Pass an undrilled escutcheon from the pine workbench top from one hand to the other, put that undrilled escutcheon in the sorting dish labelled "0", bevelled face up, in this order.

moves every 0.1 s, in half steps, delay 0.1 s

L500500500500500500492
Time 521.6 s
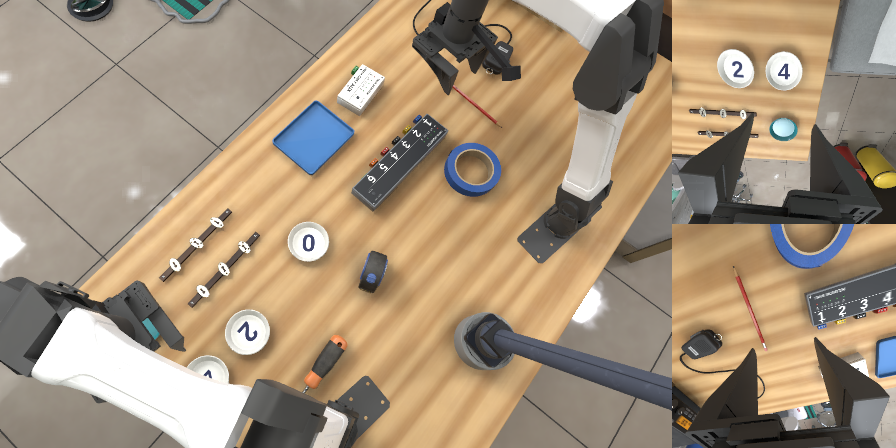C572 R571687385501600497423499436075 L443675250501600500423501436075

L508500505500502500500
L518502512499506503488
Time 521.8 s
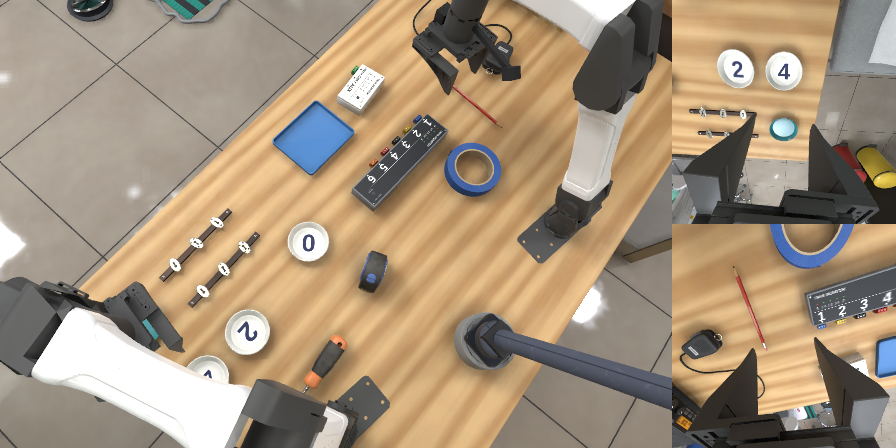C572 R571687385501600497423499436075 L444675250501600500423501436067

L537506528499516503500
L558508548499526503491
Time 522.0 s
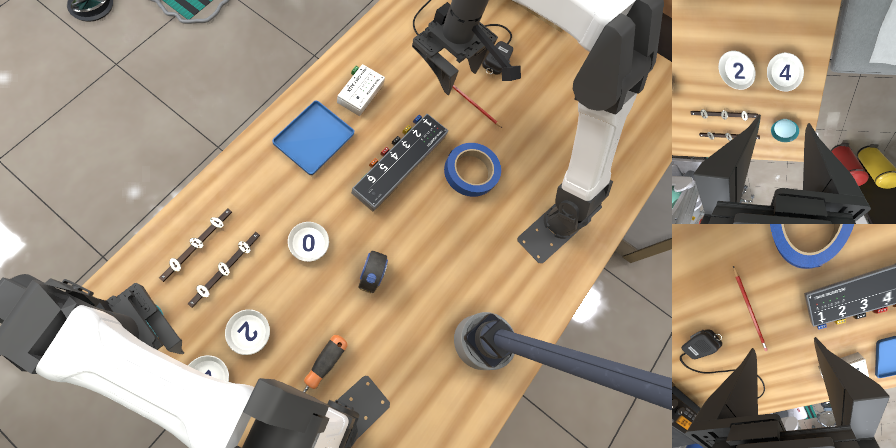C572 R571687385501600497423499436075 L445675251501600500422501438059

L575510563499536503500
L586512573501544504500
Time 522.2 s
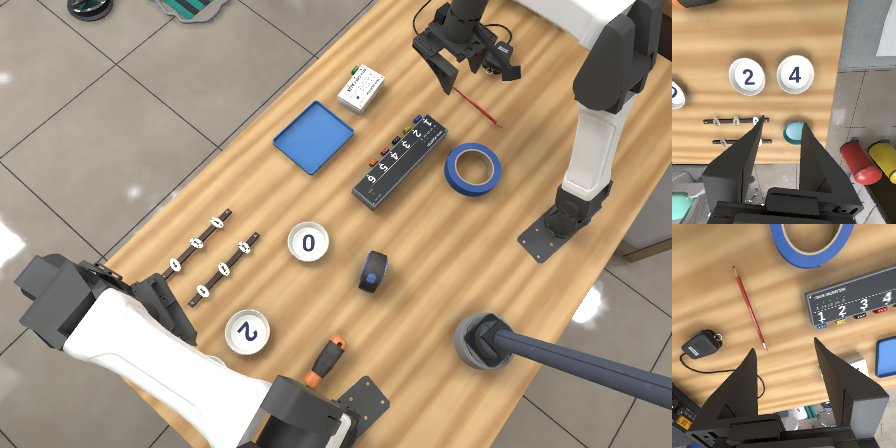C572 R571687385501600497423499436075 L451676257501600500416501446050

L587514575501546504500
L581514569501542504500
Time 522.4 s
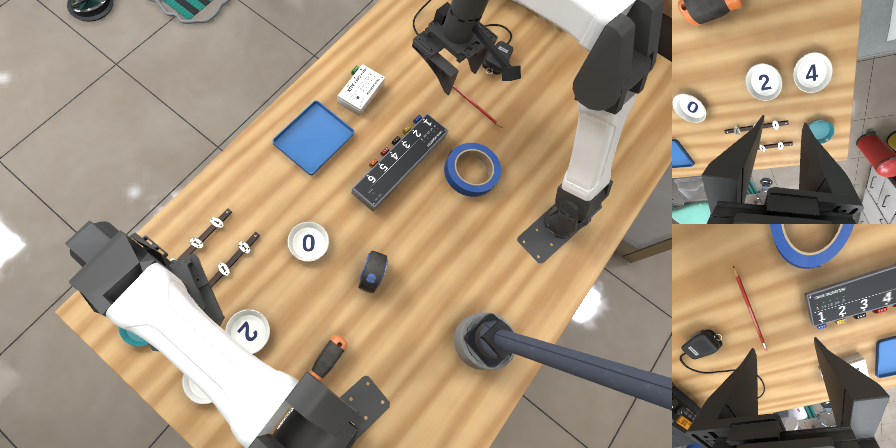C572 R571687385501600497423499436075 L459678264501600500409501459050

L570514559501536504500
L559510547502530503500
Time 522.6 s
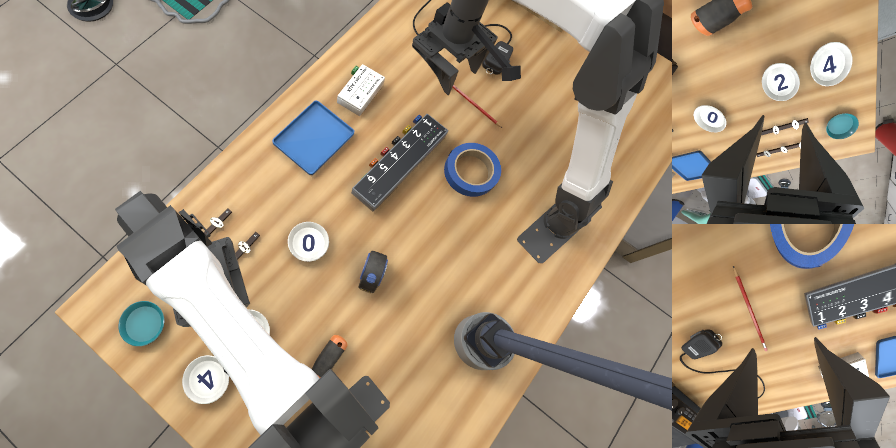C572 R571687385501600497423499436075 L466679270500600500404500472050

L544508534501524502500
L529508522499516503500
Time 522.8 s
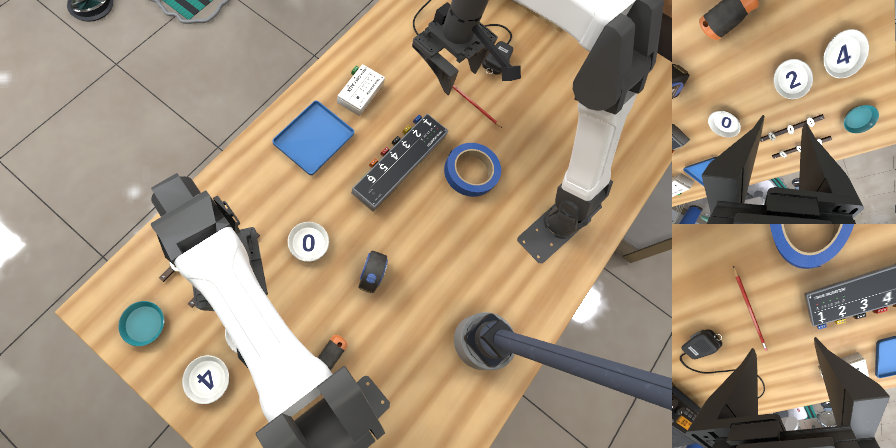C572 R571687385501600497423499436075 L471681275500600500402500481050

L517506515
L510504508498504501500
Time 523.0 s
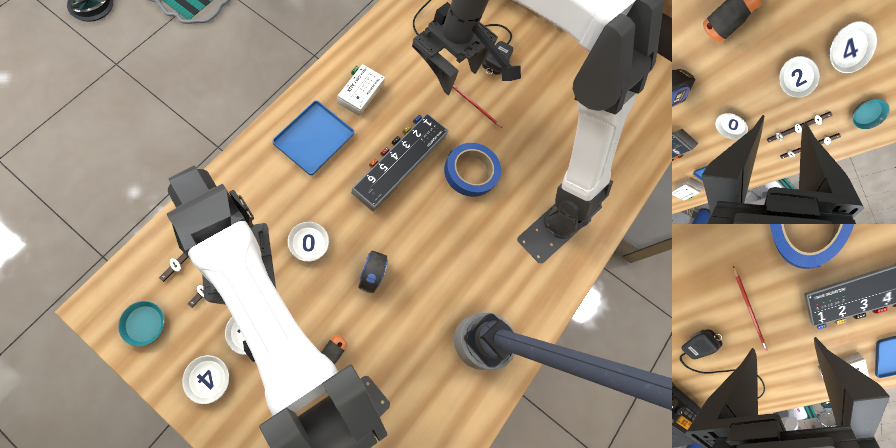C572 R571687385501600497423499436075 L474681277500600500401500486050

L504504502
hold
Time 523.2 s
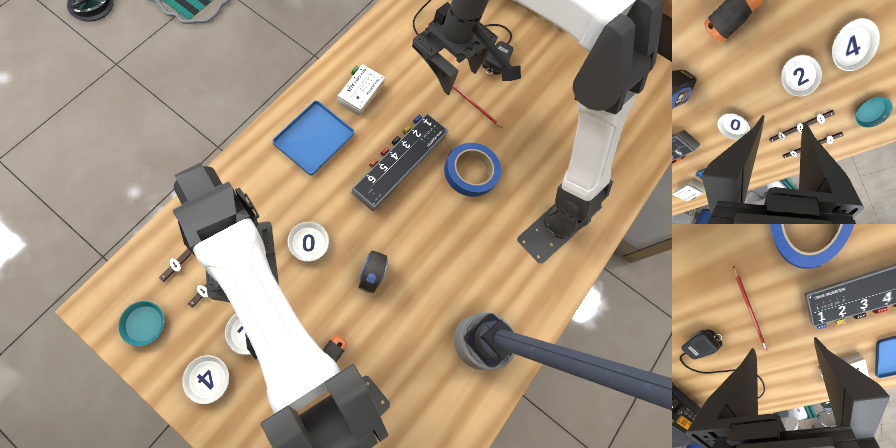C572 R571687385501600497423499436075 L474681277500600500401500486050

L500504500498500501496
L491506504498494501500
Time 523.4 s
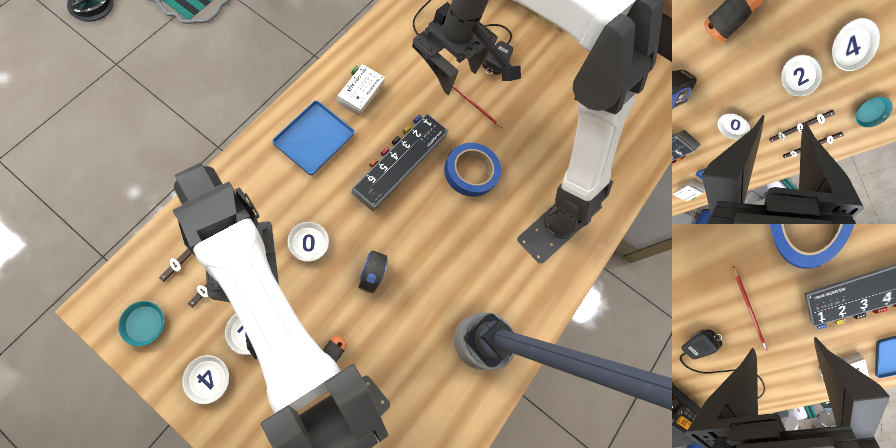C572 R571687385501600497423499436075 L474681277500600500401500486047

L475512509498484501496
L453520519499468503500
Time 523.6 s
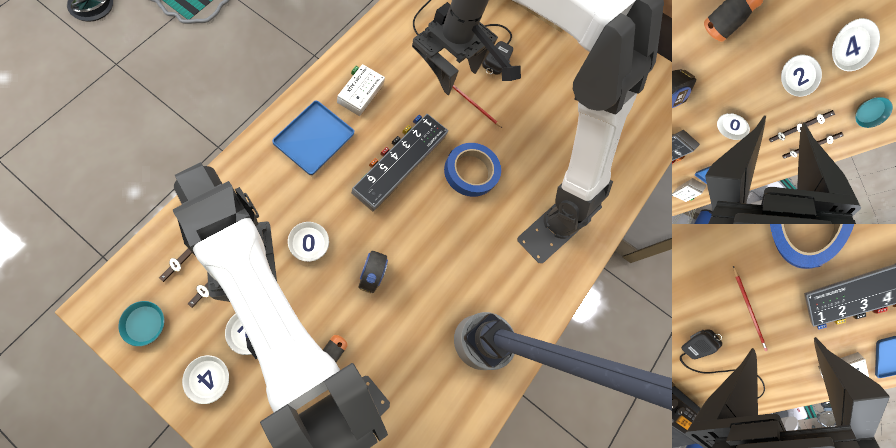C572 R571687385501600497423499436075 L474682277500600499401500485042

L427528524501450504496
L407536530503436505500
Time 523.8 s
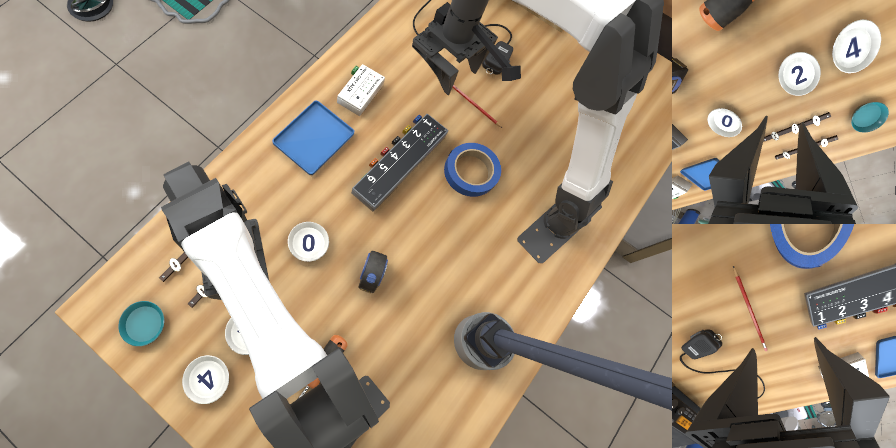C572 R571687385501600497423499436075 L468685279499600499405499470038

L395544530503430505496
L399550528503434505500
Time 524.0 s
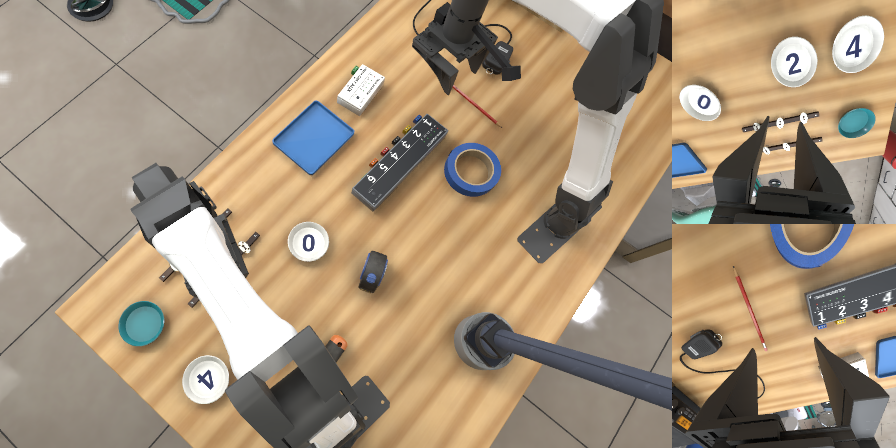C572 R571687385501600497423499436075 L461687281499600499411499455034

L412554522503442505500
L439558513502458503500
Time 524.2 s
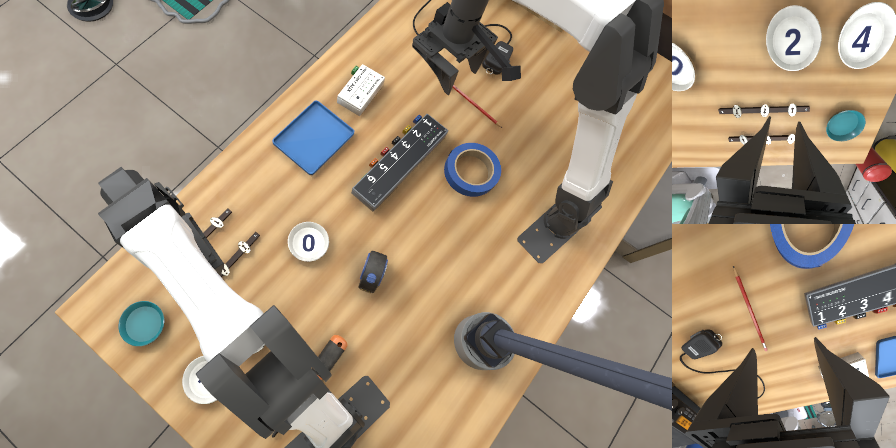C572 R571687385501600497423499436075 L453692284498600500422498438034

L466564503498474501500
L483558497497486499500
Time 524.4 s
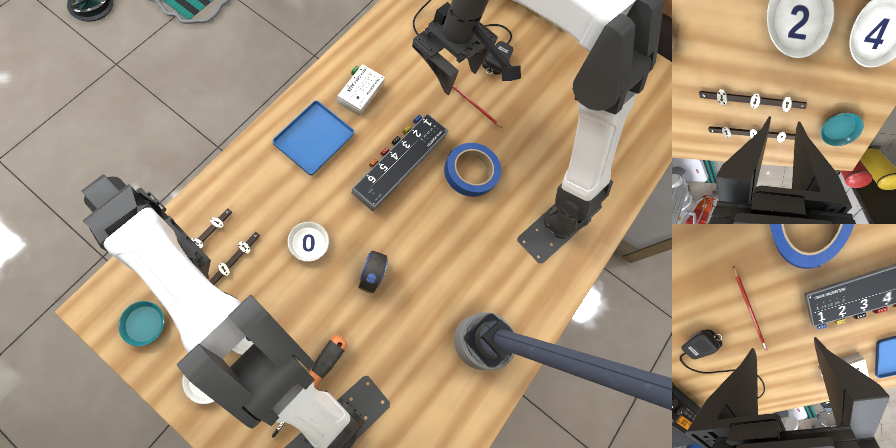C572 R571687385501600497423499436075 L448697285497600501430498429034

L495546492
L497532492
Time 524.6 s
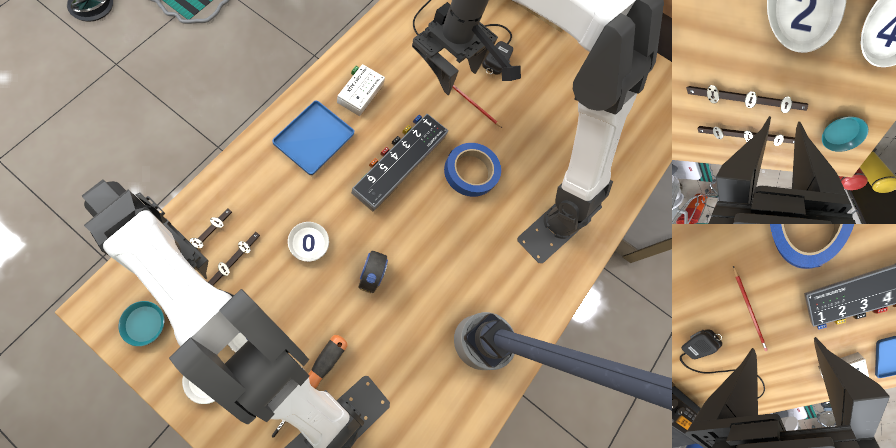C572 R571687385501600497423499436075 L447701285497600501432498427034

hold
hold
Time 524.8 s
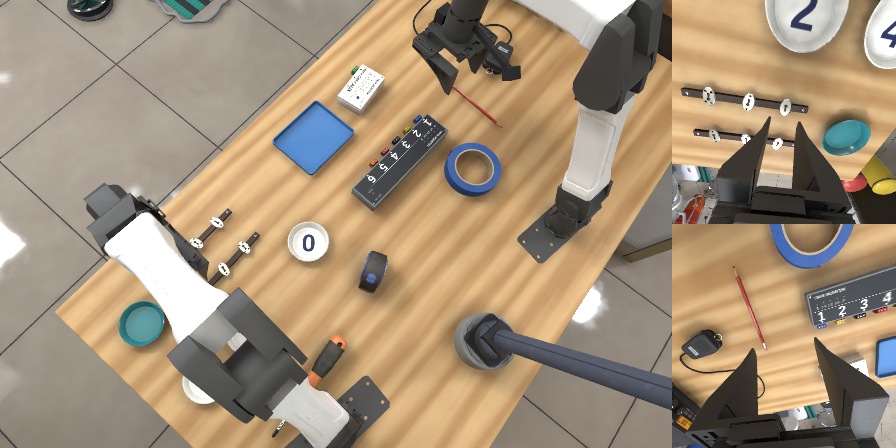C572 R571687385501600497423499436075 L447703285497600501432498427034

hold
L501524494498498497496
L501536494499498496500
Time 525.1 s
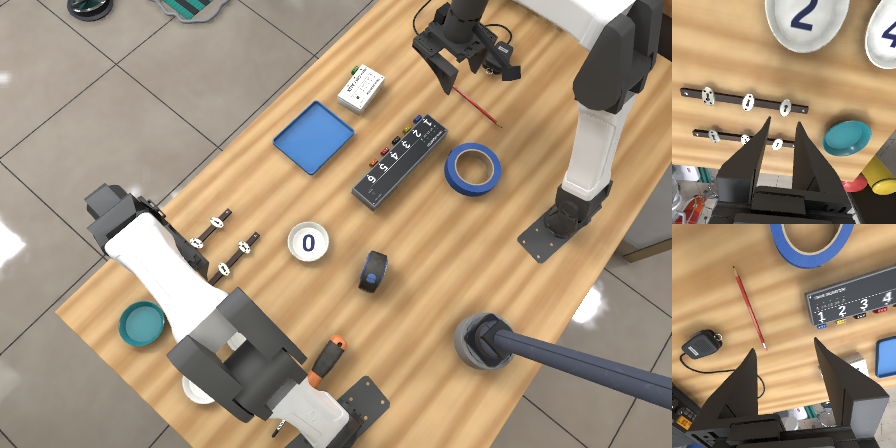C572 R571687385501600497423499436075 L447703285497600501432498427034

L501548494
L499550496499500496500
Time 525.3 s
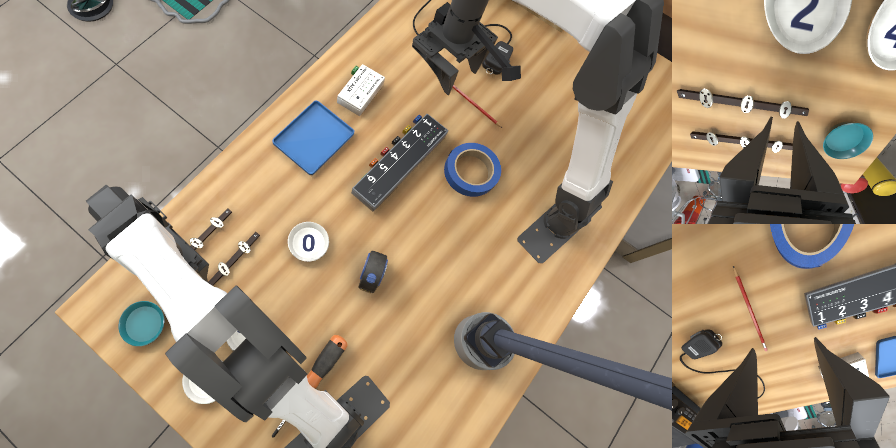C572 R571687385501600497423499436075 L447705285498600501432499427030

L499548496
L501542494
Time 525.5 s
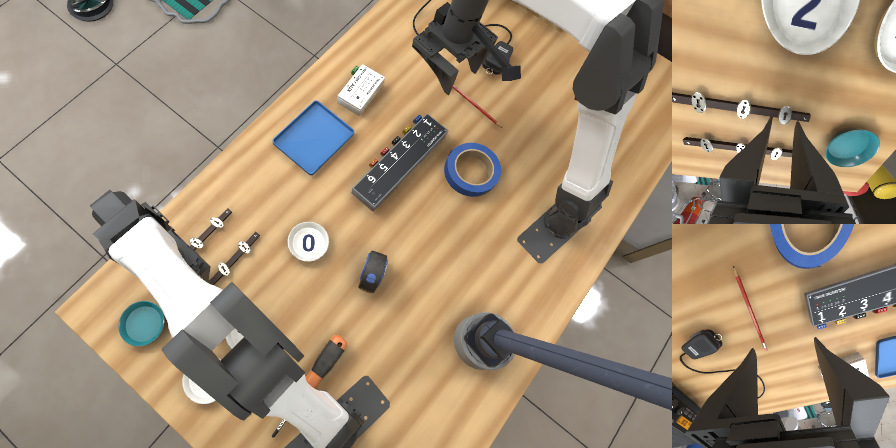C572 R571687385501600497423499436075 L447709284498600501432499426030

L501532494
L503530493
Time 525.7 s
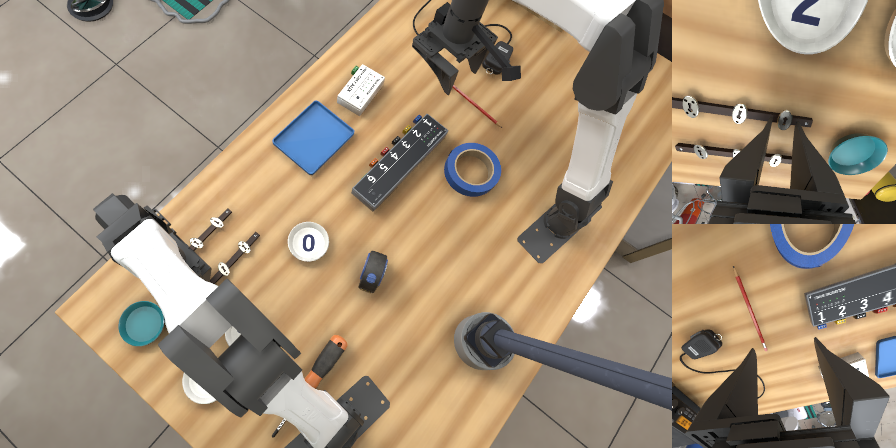C572 R571687385501600497423499436075 L447711284498600501432499427029

hold
L504530495
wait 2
L503530493498500497484
hold
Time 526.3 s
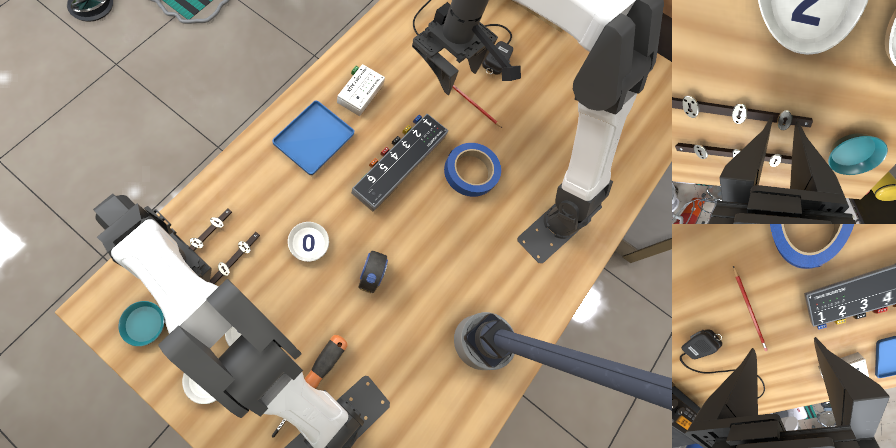C572 R571687385501600497423499436075 L447711284498600501432499427029

hold
L505530497
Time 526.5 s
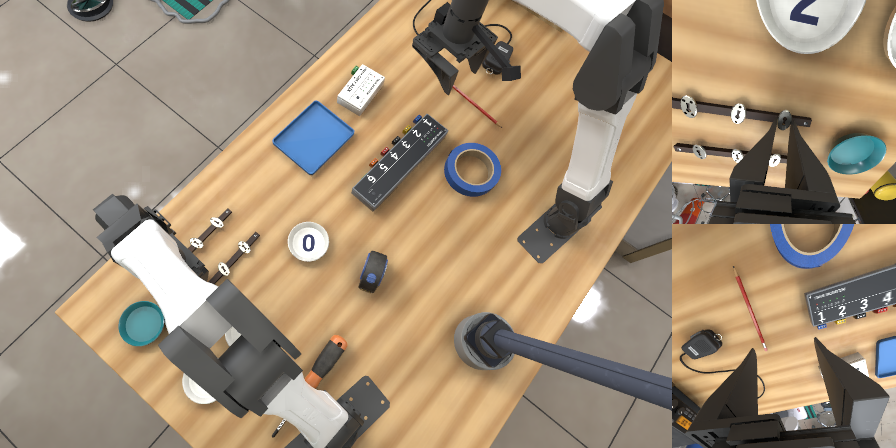C572 R571687385501600497423499436075 L447711284498600500432499427017

hold
L504530495499500496496
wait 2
R488498486502502506487 L500498500502500499500
R473494470503504512474 L499466506506498501500
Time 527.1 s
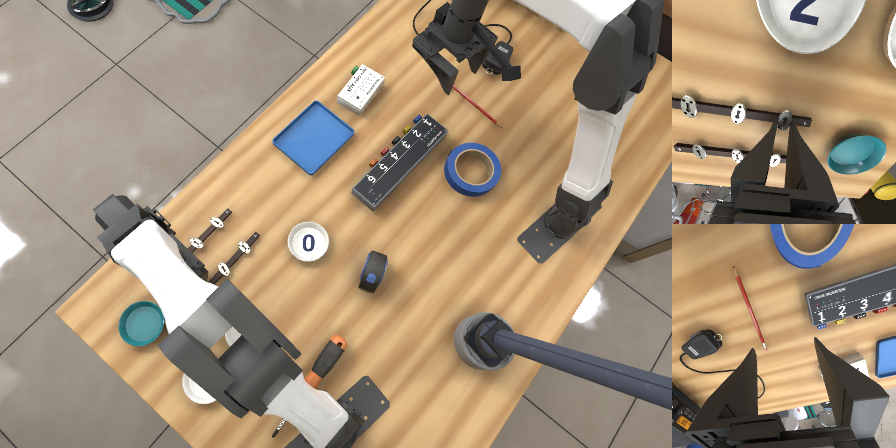C572 R571687385501600497423499436075 L447711284498600501432499427017

R452492448506508520500 L509438513508492497500
R432488429509510528486 L522420526514482496500
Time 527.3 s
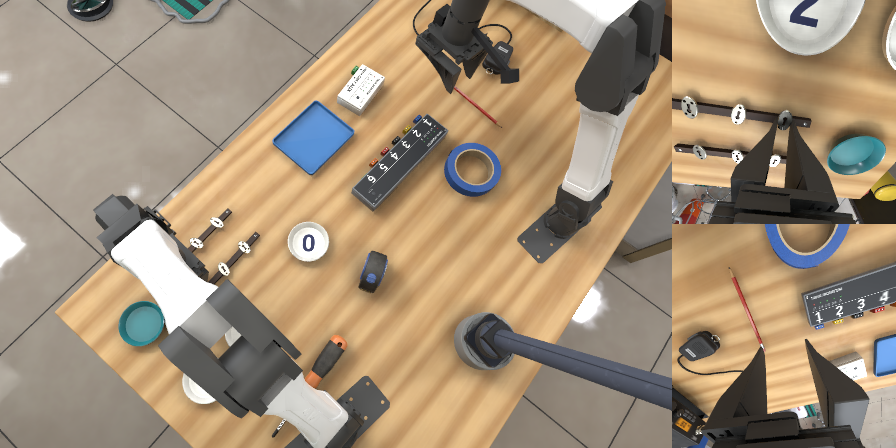C572 R569687383499600498422498437049 L447710284499600500432499427017

R414486413506512534500 L555426540521460484500
R405486402502514539487 L593446554524440470500
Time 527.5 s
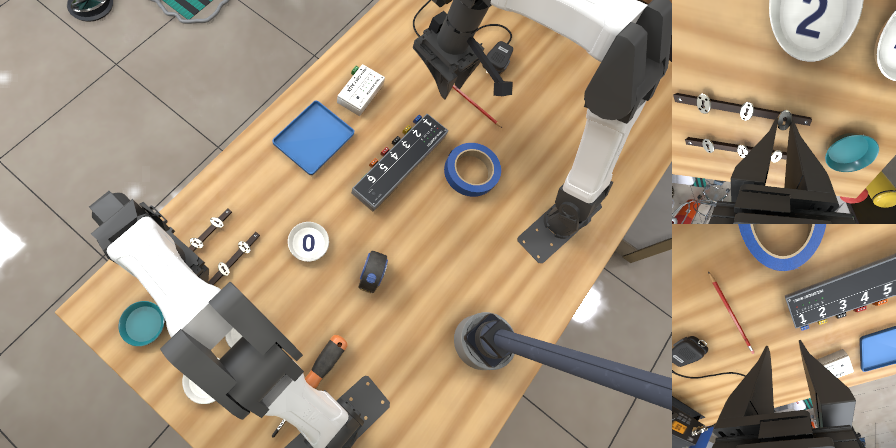C572 R563687377491600500421493440035 L449705285502600502436502424017

R400488398497514543500 L615468566521430455500
R398490392491512542500 L628486567513426444500
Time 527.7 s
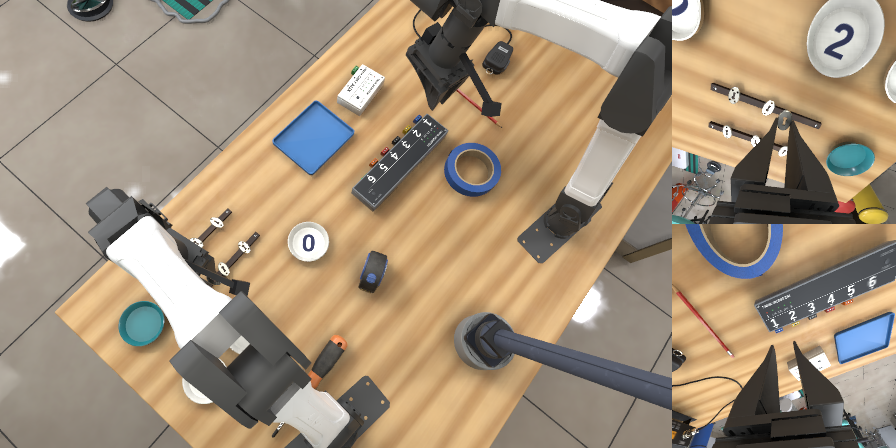C572 R552686366476597502419482444022 L459699291511599513457516411017

R399488389486510540500 L629498566501426435500
R401488385480508539500 L627502563491430432500
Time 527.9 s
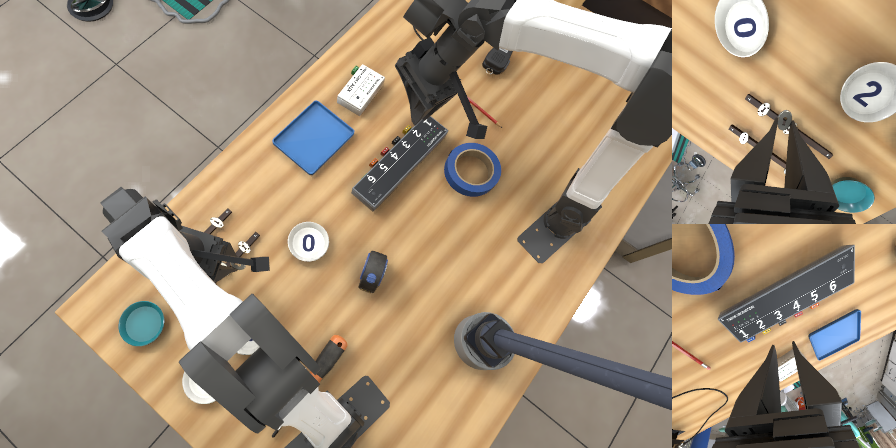C572 R545685359467594501420473447022 L468699296522596519476524406017

R404498386474506534500 L615496559486442435500
R404506386468504528500 L600496551482452440500
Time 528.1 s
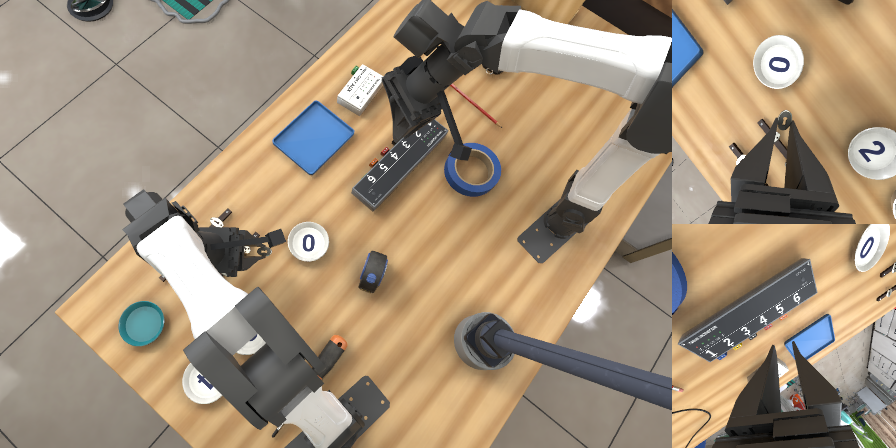C572 R535685349456590497423460451022 L479699302538590523503524403017

R405504388465504523500 L582496542481464448500
R404504390464502521500 L568502532479472457500
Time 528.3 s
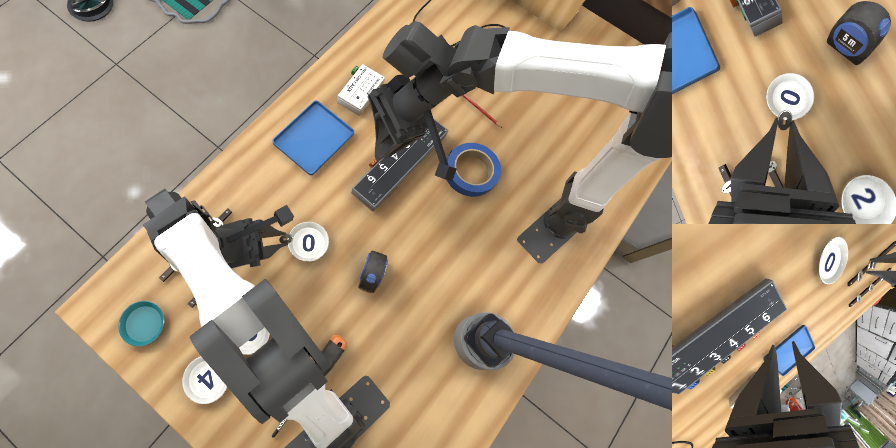C572 R526685339447584490426448456022 L489698307550582527523517404017

R408504400466502517500 L551504524484482468500
R414504413471500514500 L534504516487488477500
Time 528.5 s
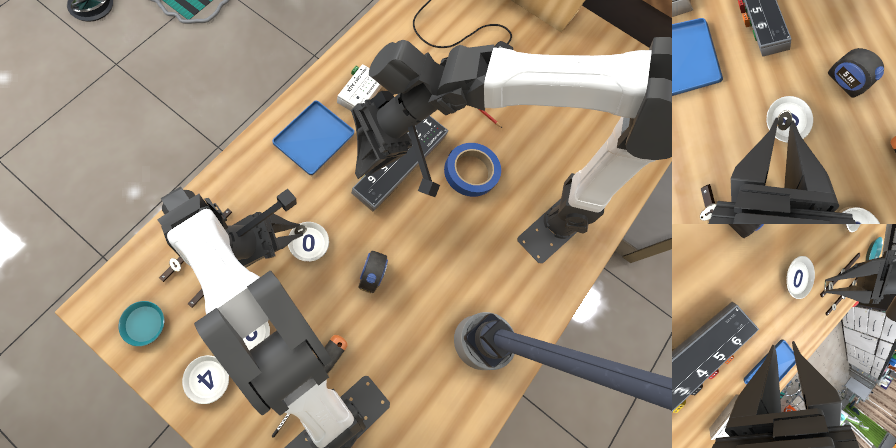C572 R517683329440578482431438463022 L495697310558576527534507406017

R428514430478500510500 L521504510
R438518450486498507500
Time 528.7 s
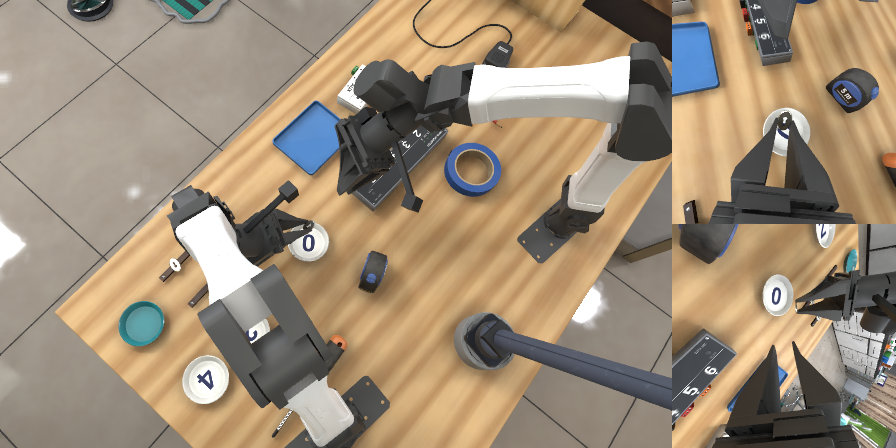C572 R509684321436573475434432470022 L498697312563573527538501408017

R454520470494500506500
R464516485
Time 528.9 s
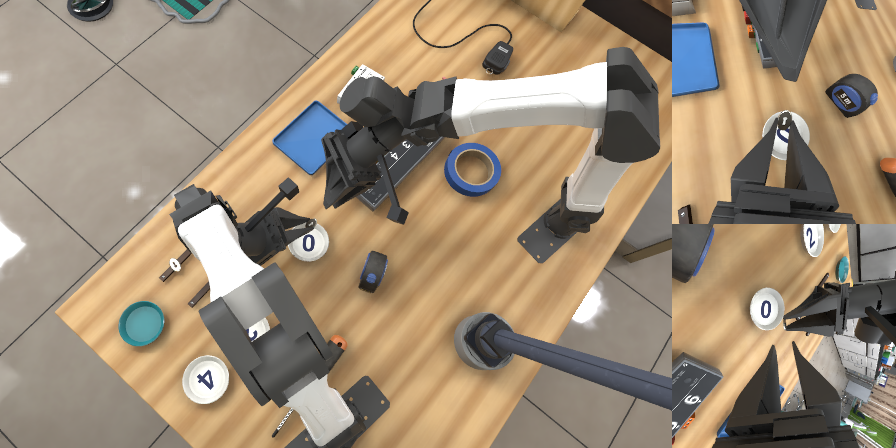C572 R504686317435571472435429473022 L499697312563573527539500408017

hold
R484504498
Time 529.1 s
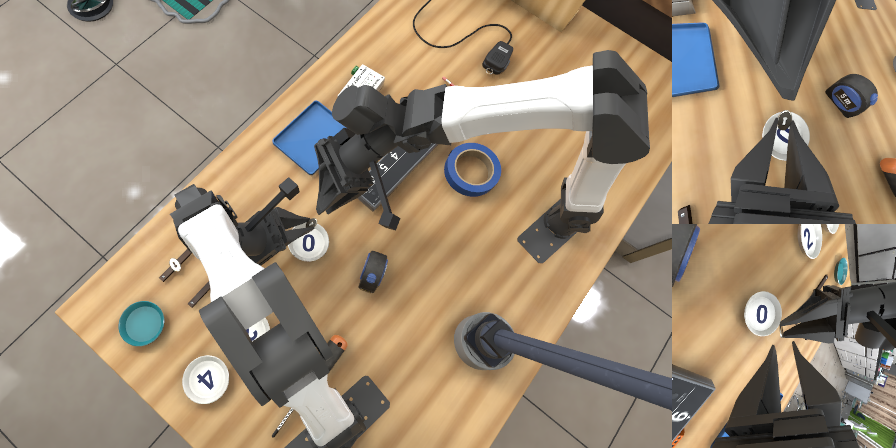C572 R502688315434570471436428474022 L499697312563573527539500408017

hold
R491502497
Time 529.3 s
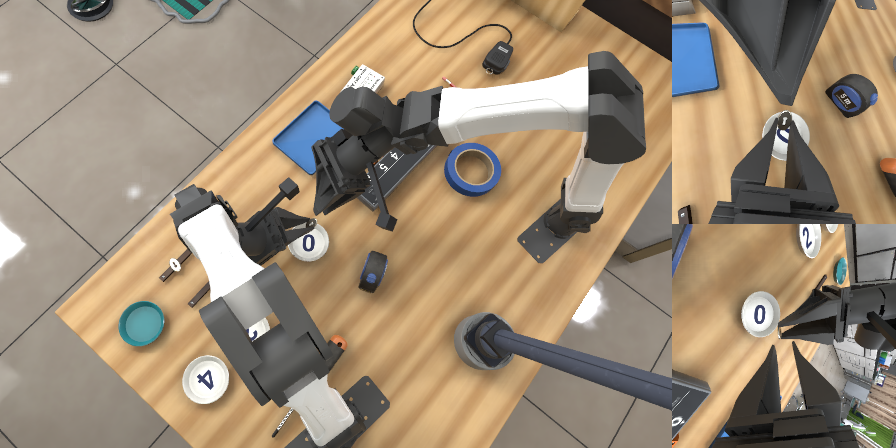C572 R501688315434569471436428474022 L499697312563573527539500408017

R492504495500500500496
R496516493499500498500
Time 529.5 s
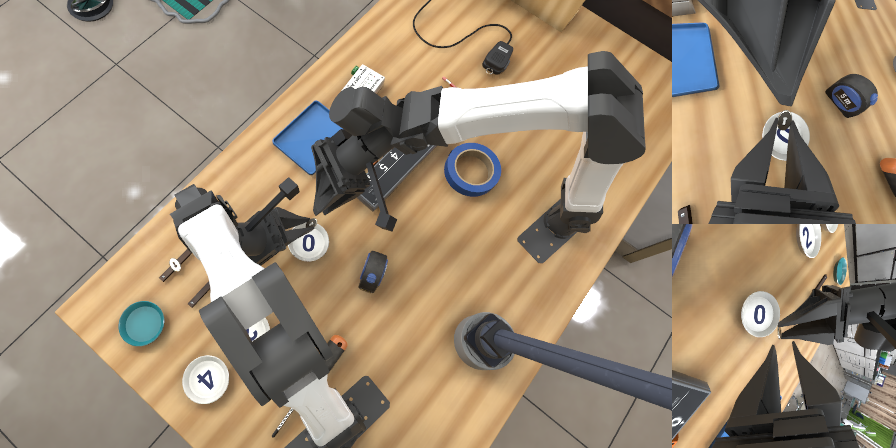C572 R501688315434569471436428474022 L499697312563573527539500408017

R500528488495498496500
R497534485493498497500
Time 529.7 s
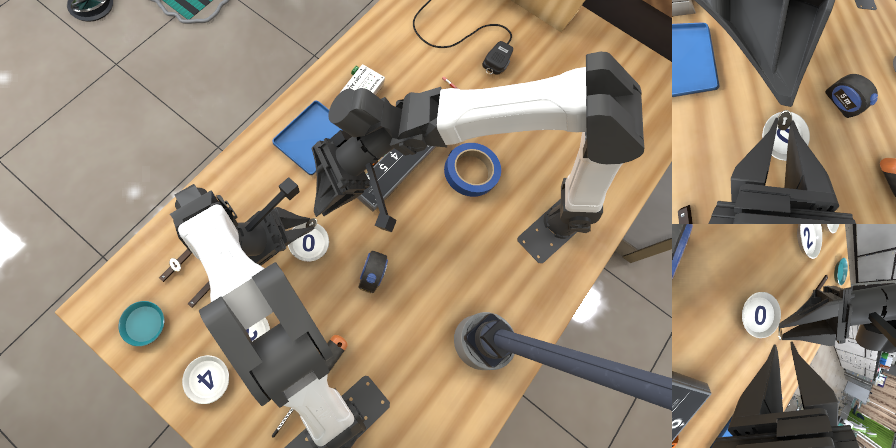C572 R501689315434570471436428474018 L499697312563573527539500408017

R497536481491498497500
R497534481
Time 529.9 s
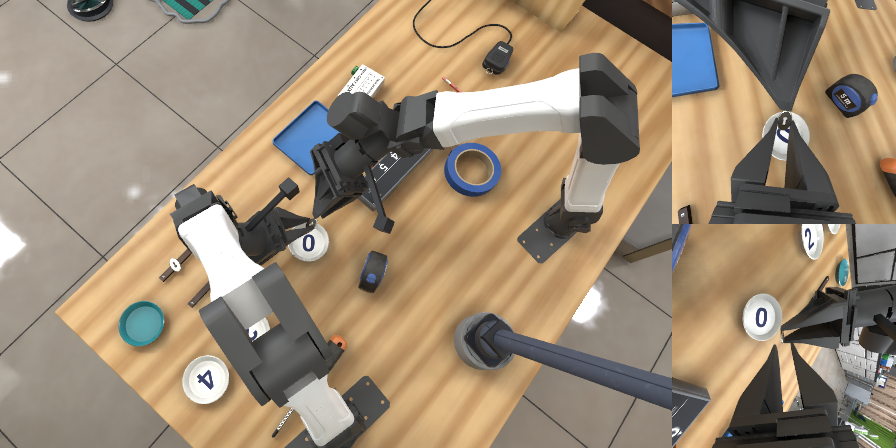C572 R500691314434569470436428474018 L499697312563573527539500408017

R498532482493500497500
R500526486
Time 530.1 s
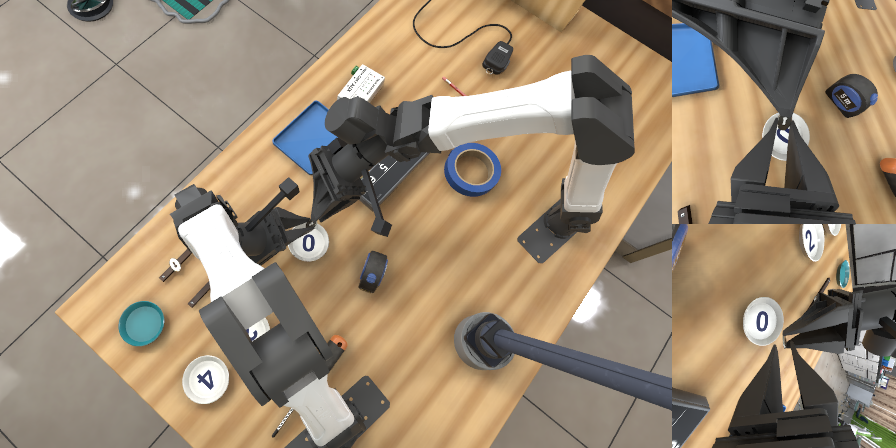C572 R499693313435569468436427476018 L499697312563573527539500408017

R500522488495498496500
hold
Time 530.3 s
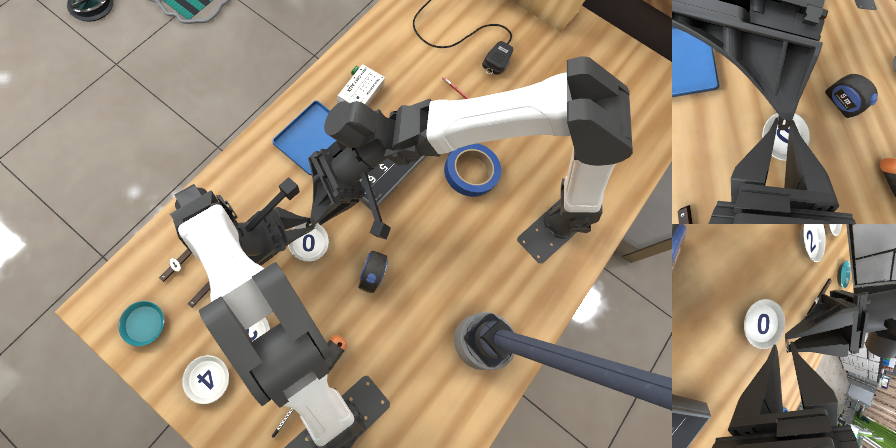C572 R499694312434568468436427476018 L499697312563573527539500408017

hold
hold
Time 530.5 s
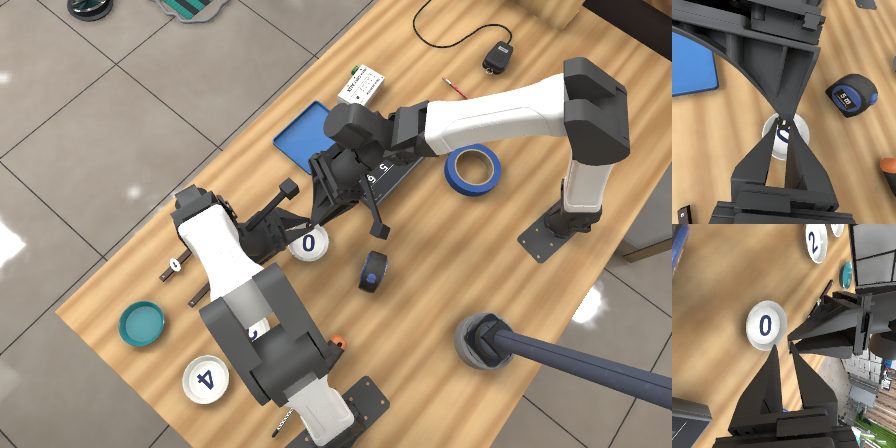C572 R499695312435569467435427477018 L499697312563573527539500408017

R494504494498500501496
R491502494498500504482
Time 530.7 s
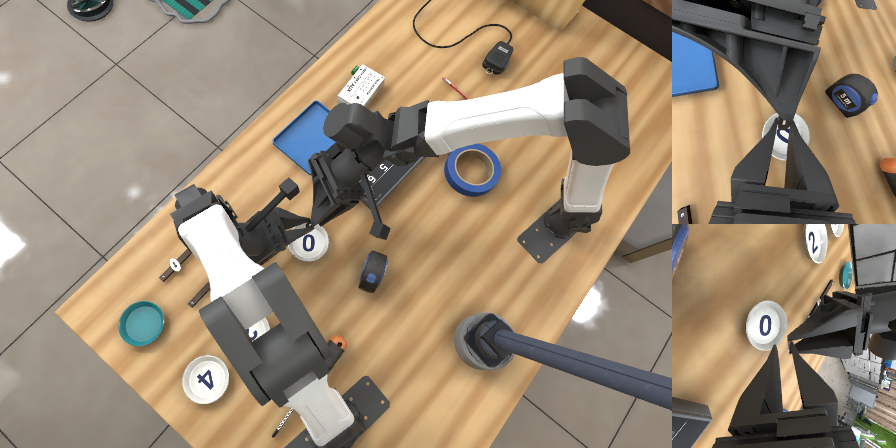C572 R499695312435569467435427477017 L499697312563573527539500408017

R492504495
hold
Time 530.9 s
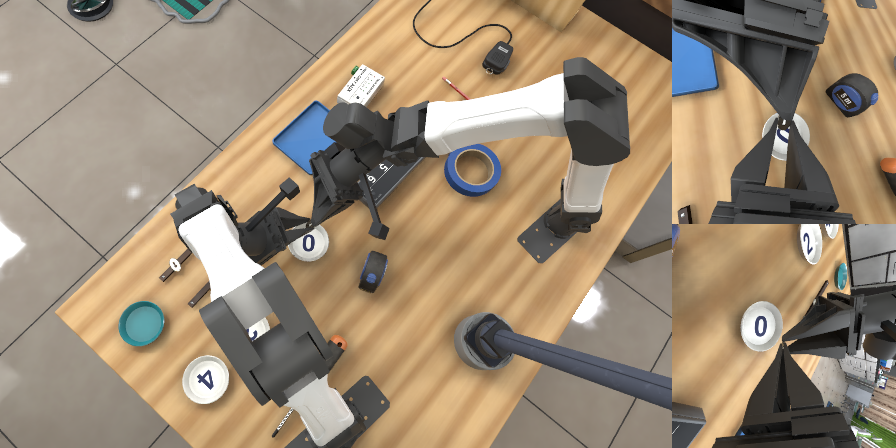C572 R498694312433567467437426477001 L499697312563573527539500408017

hold
L504504499498498497523
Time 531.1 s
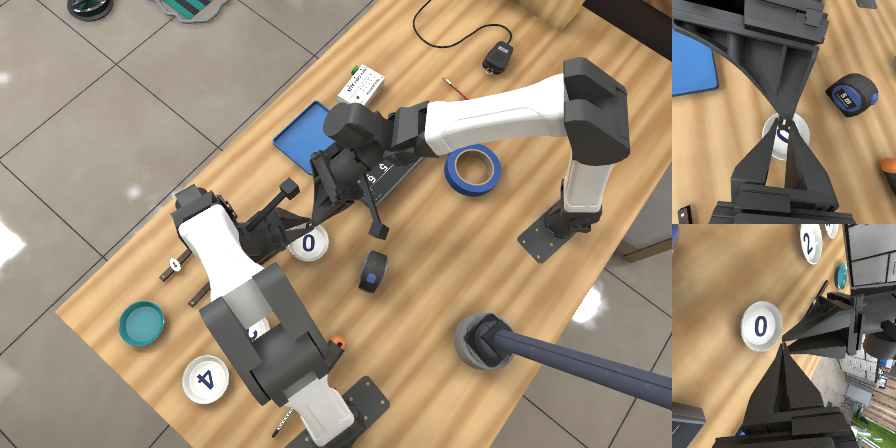C572 R498694312433567467437426477001 L499697312563573527539500408017

L502502499
L492490495500500500500
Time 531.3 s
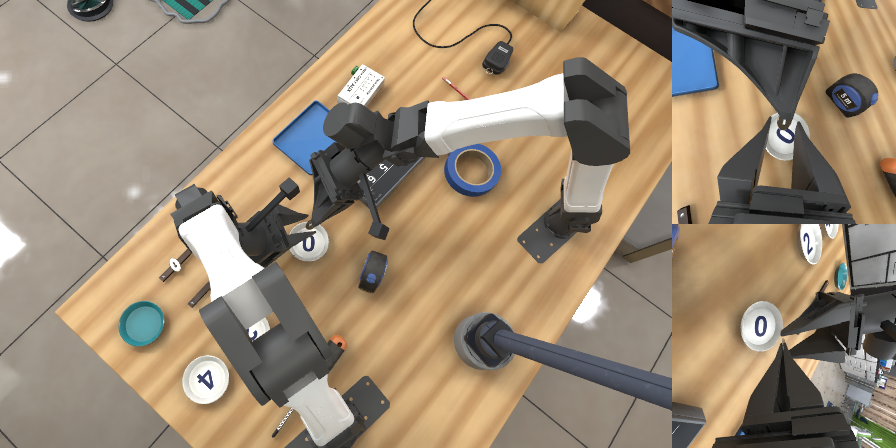C572 R498694312433567467437426477001 L498697312563573527539500408040

R497510495 L480474491502500503515
R488514486502504499500 L457454485506496506500
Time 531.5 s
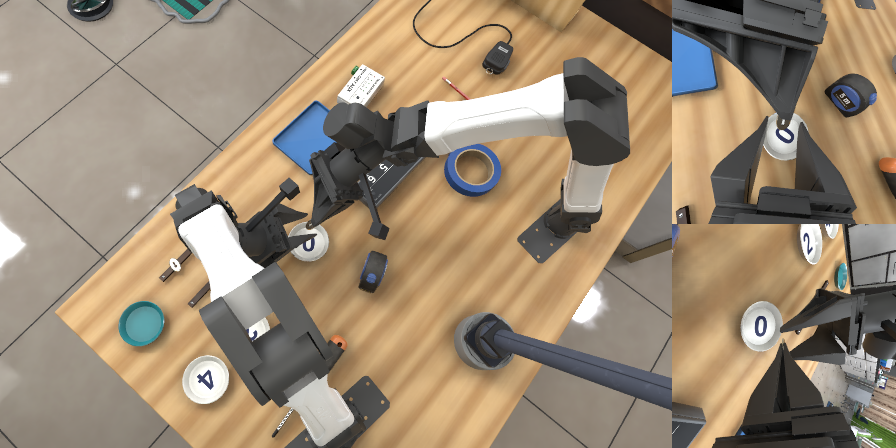C572 R498694312433567467437426477001 L498697312563573526539499408051

R480520477503510498500 L433440477511486510520
R480536470505512497500 L411432470516472513500
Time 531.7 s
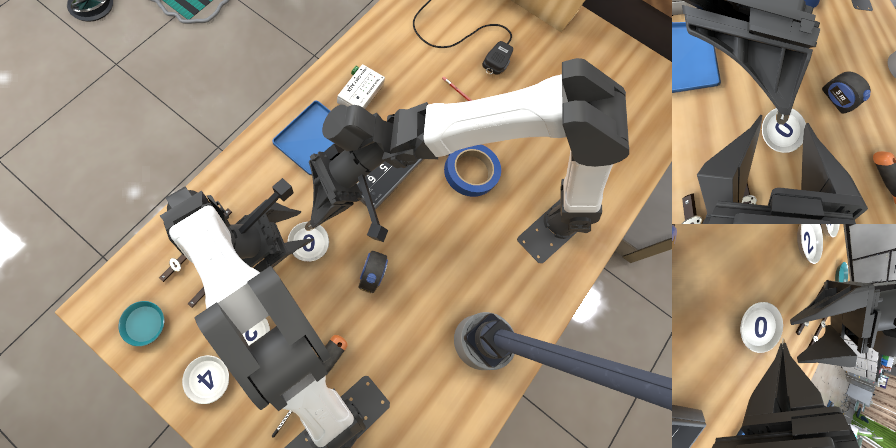C572 R497695311433567468436426477001 L494694310562573528541500409066

R486550471504512495500 L402434464520460516500
R494552480504508495500 L404442460520458516500
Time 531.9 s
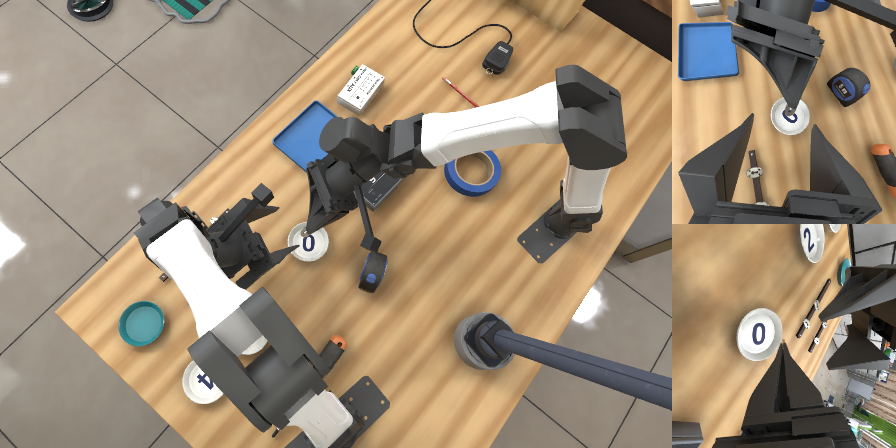C572 R496697308432568472435427479001 L485688307556574538550507413075

R501544490 L417452461517460515500
L432462468513468513500
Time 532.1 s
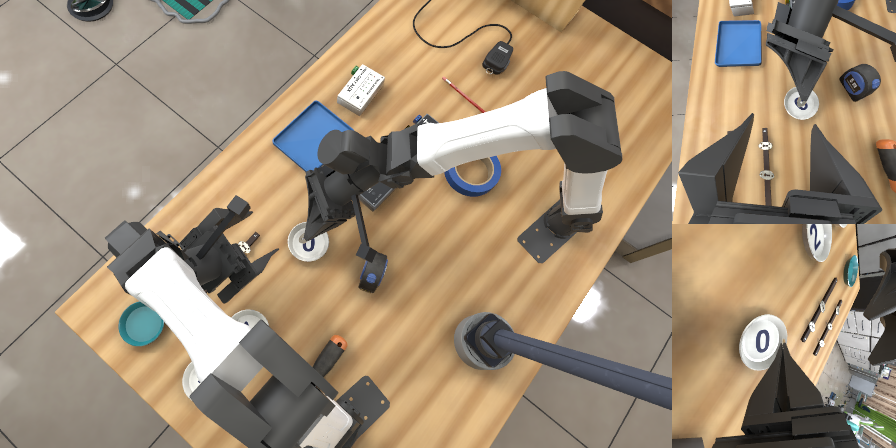C572 R495701306432569474434428479001 L476683304546574549560515422075

R502520496 L445470474512474511500
L459476481510480508500
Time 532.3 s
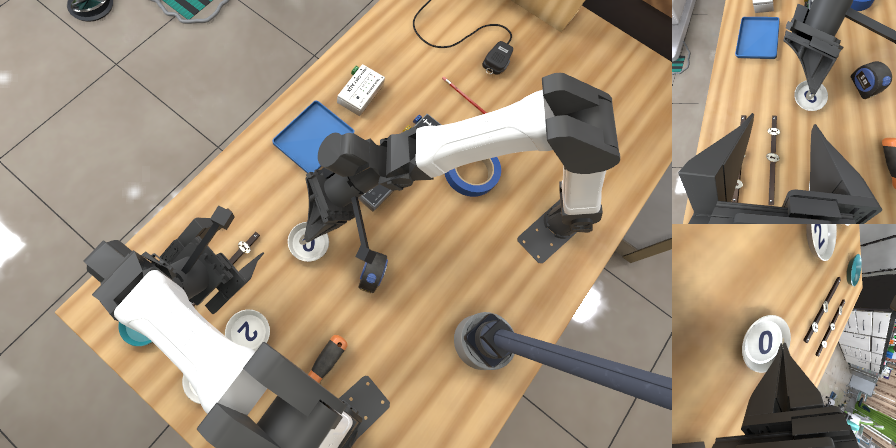C572 R495702306432569474434428479001 L470680301538574555567520428075

L473480489508486505500
L485486495
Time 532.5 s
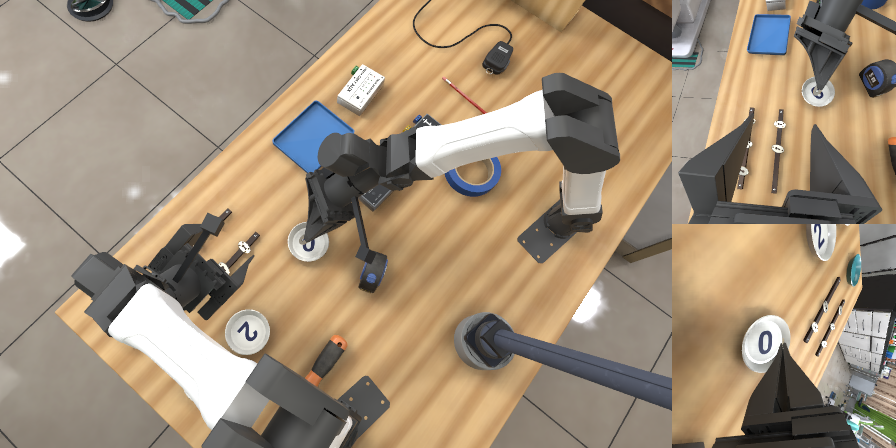C572 R495702306432569474434428479001 L467679299533574559570523432075

L493490497504496502500
hold
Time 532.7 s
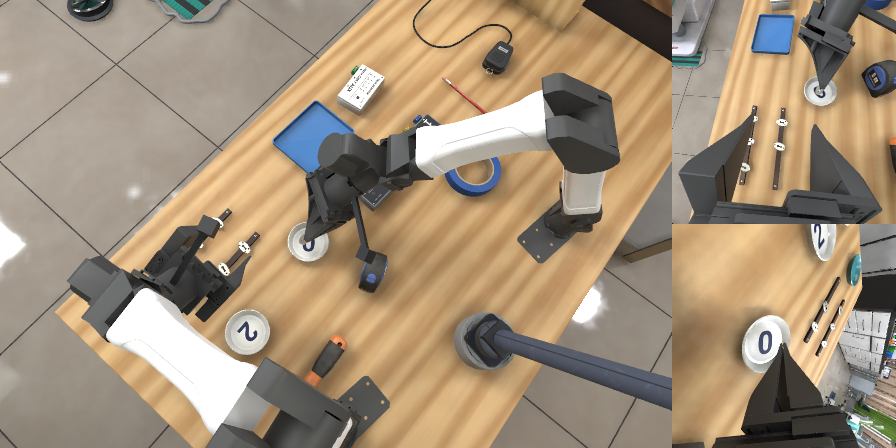C572 R495702306432569474434428479001 L466678299532574560571523433075

hold
R504520495498500497500
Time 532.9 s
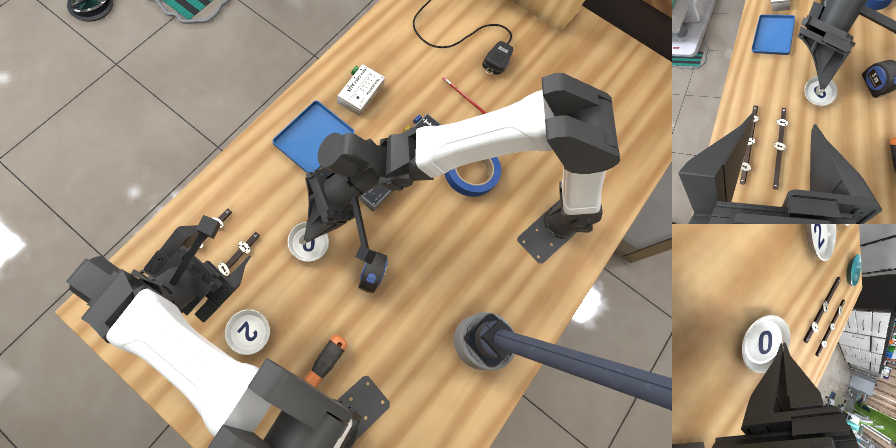C572 R495702306432569474434428479001 L466678299531574560571524433075

R506524494
R506532494496500498500
